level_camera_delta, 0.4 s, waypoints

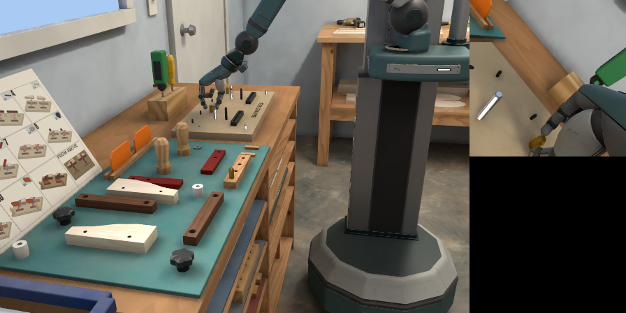R -94 435 1473, -5 100 1, -100 -5 3, 10, tips 15 29 124, 15 65 126, 6 44 70. Base. Camera 1284, -1 39 92, 100 3 0

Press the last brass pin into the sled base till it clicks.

R500478500500500500499t500500500i501500499m500500503 B500500500
